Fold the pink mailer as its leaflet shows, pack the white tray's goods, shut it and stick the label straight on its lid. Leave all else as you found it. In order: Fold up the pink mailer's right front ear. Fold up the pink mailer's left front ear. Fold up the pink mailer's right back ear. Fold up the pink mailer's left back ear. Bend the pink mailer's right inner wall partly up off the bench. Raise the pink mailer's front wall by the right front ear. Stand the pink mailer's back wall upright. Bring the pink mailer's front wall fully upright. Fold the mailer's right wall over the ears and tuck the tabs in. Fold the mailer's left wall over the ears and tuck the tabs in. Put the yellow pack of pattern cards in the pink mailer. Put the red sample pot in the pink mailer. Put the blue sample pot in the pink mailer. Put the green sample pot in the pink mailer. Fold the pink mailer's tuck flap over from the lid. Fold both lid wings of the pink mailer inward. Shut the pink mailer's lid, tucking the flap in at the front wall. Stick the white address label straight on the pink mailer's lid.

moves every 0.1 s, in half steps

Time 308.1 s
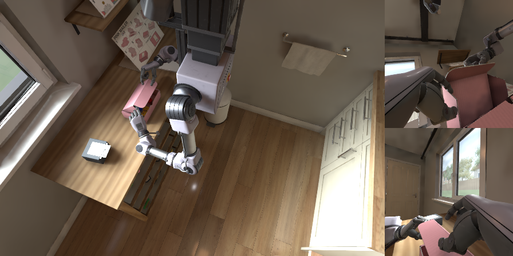C562 R428767468483565425415452477025t515518625i523574626m505544574r489540566l473537559e524782483 L411790434458523588510597479016t514475624i522431626m505457571r489460563l473462556e496776347

R478510476504508487500 Lt502500500
R487508489503504493500 Li500502500l500500501
Lm500500501r500500501
Lt501501500i500502499l500500501
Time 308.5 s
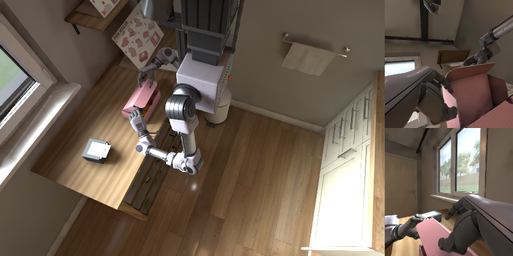C562 R425769466485567427413456478025t515518625i523574626m505544574r489540566l473537559e518782471 L412790434458523588510597479016t514475624i523430626m505457571r489460563l473462557e496776347

Lm500500502l500500501
Lr500500501
hold
Lt502497500i500505499m500500499
R497502501 Lt502495500i500507499m500500497r500499498l500500498
Lt502495499r500500497
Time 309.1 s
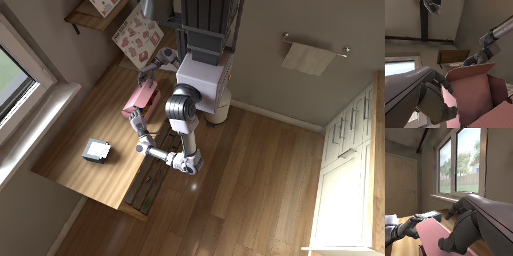C562 R425769466485567427413456478025t515518625i523574626m505544574r489540566l473537559e517782472 L412790434458523588510597479016t514474624i522431625m505457570r489459563l473462557e496776347

R500500500 Lt502496499i500505499m500500497r500500497l500500498
Lt502498499i500503499r500500498l500499498
Lt501500500
R498502499 Li500502500l500499500
R496506500 Lt501502501i500499500m500500503r500500502l500501502
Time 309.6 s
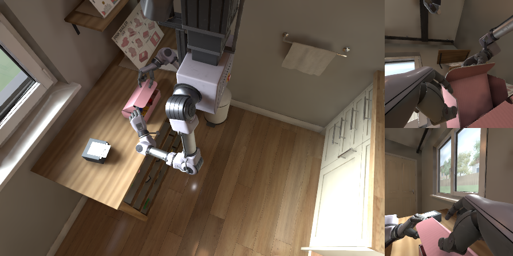C562 R425769466485567427413456478025t515518625i523574626m505544574r489540566l473537559e517782471 L412790434458523588510597479015t514474624i522431625m505457568r489459560l473461555e496776347

R493510501500502500500 Lt501505501i500497500m500500505r500501505l500501504
R492514503 L500502500t501506501i500497500m500500505r500501505l500501504
R493514501500502500500 L497500501496502498500t501505500i500498500
R493510501 L495494502492506498500t501503500
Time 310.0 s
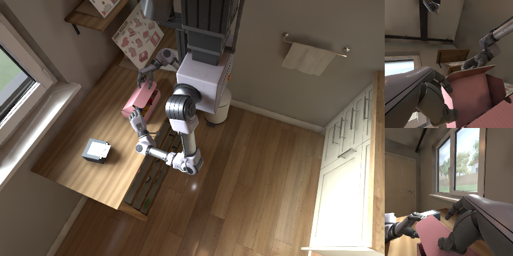C562 R423772466484567427412456479025t516519625i523574626m505544574r489540566l473537559e517782471 L411790434460525588511597477023t515480624i523428625m505457574r489460566l473462559e496776346

R496506500 L491488496485510499500t501502500
L488484492478512500500t501500500
L498482486480510499500t500499500
Rt498499500 L512484479487506498500i500498501
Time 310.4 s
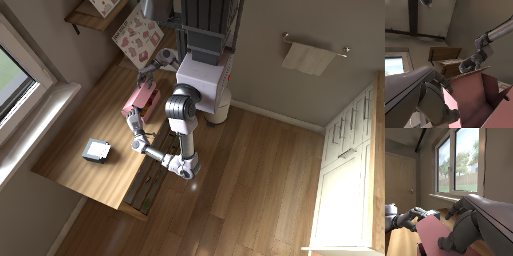C562 R423772466484567427412456480025t517519625i523574626m505544574r489540566l473537559e517782471 L411787432467537587509593464023t515481624i523429625m505457574r489460566l473462559e492774340

Rt497499499 L525484470i500497501
Rt497499499 L528476465
L520468459499500502500i500499500
Rt497498500 L506456454
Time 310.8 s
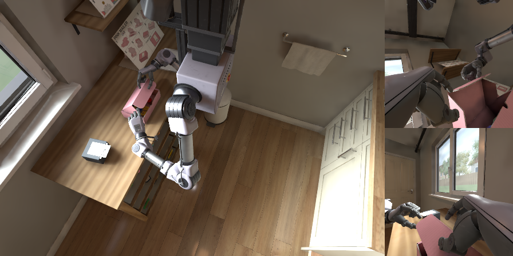C562 R423772466484567427412456480025t516519624i523574626m505544574r489540566l473537559e517782471 L415783425467539586509592462024t515480624i523427626m505457574r489460566l473462559e491765326

L485452462496504500500i500501500
L463458484490510497500
L451468510486516498500
L449484531480518499500
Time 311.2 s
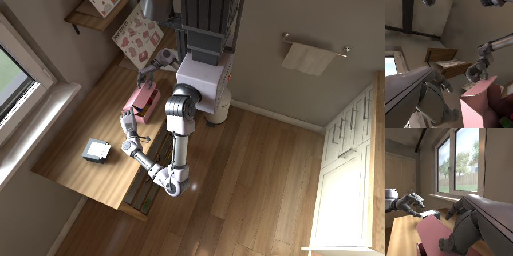C562 R423772466484567427412456480026t514518624i523574626m505544574r489540566l473537559e517782471 L408774421476547585506588453023t515480624i523428626m505457574r489460566l473462559e479756316

Rt499499501 L451496543477518498500
L448504548473520496500
L447510550469520494500
L452516554468520493500
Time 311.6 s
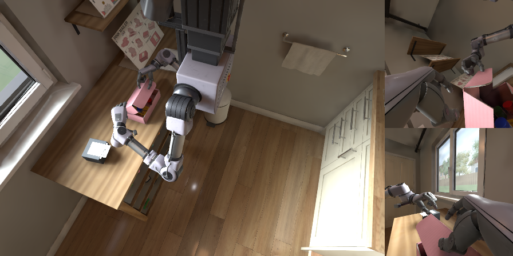C562 R423772466484567427412456480026t514518625i523574626m505544574r489540566l473537559e517782471 L397776432490564576499576436023t515480624i523428626m505457574r489460566l473462559e471771336

L455520556468520493500
L457522557469520494500
L459526558469520494500
L464528560470520492500
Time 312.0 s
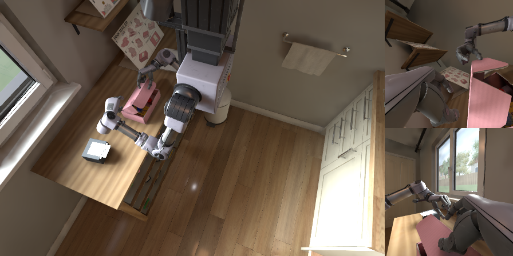C562 R423772466484567428412456480026t515518625i523574626m505544574r489540566l473537559e517782471 L389782444505579561491561421023t515480624i523428626m505457574r489460566l473462559e457777366

Rt499499500 L469532560470520492500
L471536564469522492500
L475542566469522490500
Rt500499499 L480548566471520491500
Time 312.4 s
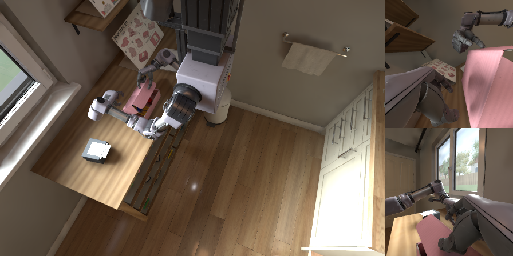C562 R423772466484567427412456480026t515518625i523574626m505544574r489540566l473537559e517782471 L383791458520590540482543412023t515480624i523428626m505457574r489460566l473462559e444770392

L488556565471518491500
L503566563474518490500
L514566553478516491500
L520552532487510496500
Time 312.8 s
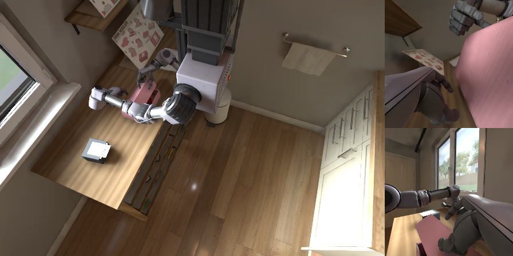C562 R423772466483567427412456480026t515518624i523574626m505544574r489540566l473537559e517782471 L385804469530593521472529408023t515480624i523428626m505457574r489460566l473462559e435759409

L518536518492504498500
L511518505
Rt499500501 L502504501
hold
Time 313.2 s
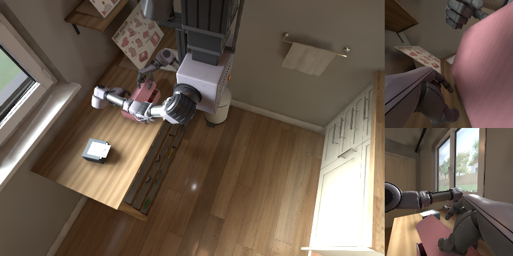C562 R423772466484567427412456480026t515518624i523574626m505544574r489540566l473537559e517782471 L387808471531593518472527408023t515480624i523428626m505457574r489460566l473462559e435758412

hold
L503500499
R498504499t498500500 L508500497
R500510500 L512500497
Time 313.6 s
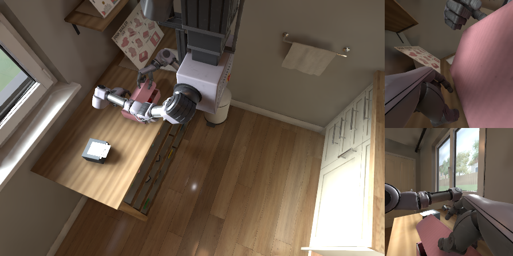C562 R423773466484567427412456479026t515518625i523574626m505544574r489540566l473537559e517782471 L388808470531593518472527408023t515480624i523428626m505457574r489460566l473462559e437759412

R503518499 L514500498
R504526500500502500500 L510500498
R505534498
R503536499
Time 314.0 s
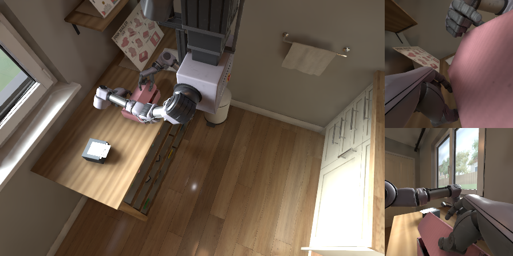C562 R424778466483567427412456480025t515519625i523574626m505544574r489540566l473537559e520782471 L390808470531593518472527408023t515480624i523428626m505457574r489460566l473462559e439760411

R503536499
R500536500
R497536501t497499499 L500500500
R496536500 Li500500499
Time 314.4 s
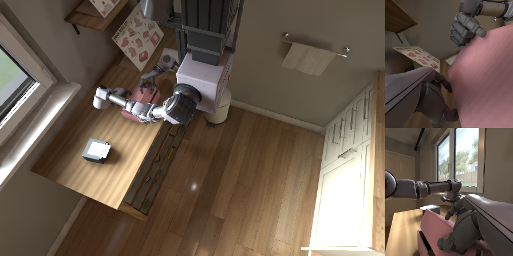C562 R424786466483567427412457480026t516518624i523574626m505544574r489540566l473537559e523782472 L390808470531593518472527408023t515480624i523428626m505457574r489460566l473462559e439760411

R497536501
R500536500t496501500
R502534501 Li500499500
R502528501t495503500
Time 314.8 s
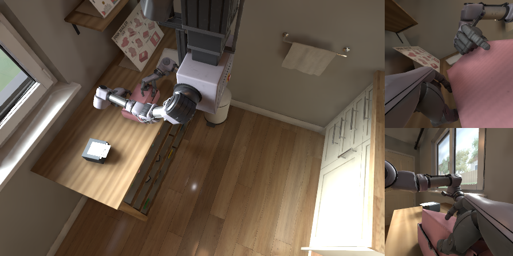C562 R424792466483567427412457480029t516514624i523574626m505544574r489540566l473537559e525782472 L389808470531593518472527408023t515480624i523428625m505457574r489460566l473462559e439760411

R500520500t495505500
R500512500t496507499l500500501
Rt497509499
Rt498510499
Rt498511499l500500502
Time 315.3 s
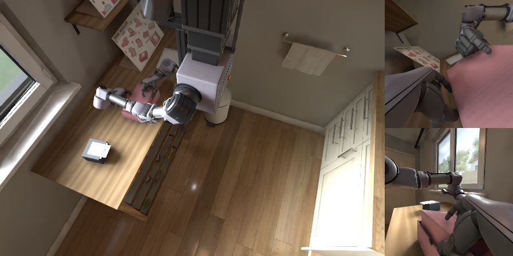C562 R425795466483568428412456480031t514513625i523574626m505544574r489540566l473538559e526782472 L389808470531593518472527408023t515480624i523428625m505457574r489460566l473462559e439760411

R498500499t498512499
R506500496t498513498 Li500499501
R514498494t499513498
R526498488t499512498 Li500498501
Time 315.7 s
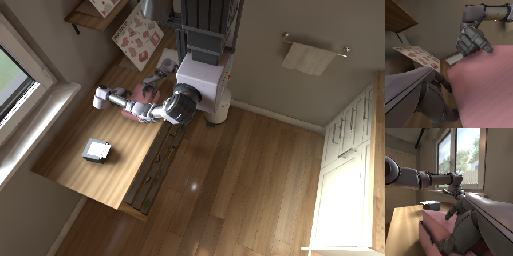C562 R426794466483568428412456480026t513517624i523574626m505544574r489540566l473538560e527782472 L389808470531593518472527408023t515480624i523428626m505457574r489460566l473462559e439760411

R533498487t500511498
R532506489t500507499l500499500 Li500499500
R523514493498498499500t501499500 Li500501499
R514526498498496499500t501493502l500499499
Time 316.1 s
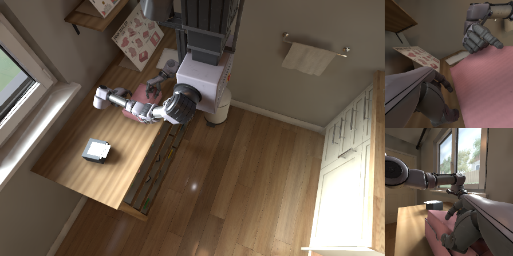C562 R432795464483567428412456479017t513527623i523574626m505544574r489540566l473537561e533781470 L390808470531593518472527408024t515480624i523427626m505457574r489460566l473462559e439760411

R505532503498494499500t502492502
R501530503t501494501
R501524503
R500520500
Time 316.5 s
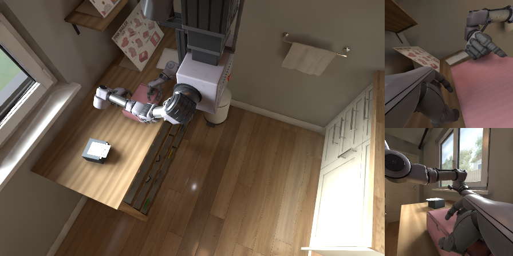C562 R433801464486567427413456477025t515519625i523574626m505544574r489540566l473537560e533781473 L390808470531593518472527408023t515480624i523427625m505457574r489460566l473462559e439760411

R500516500
R500510500
Rl500501500
hold
hold
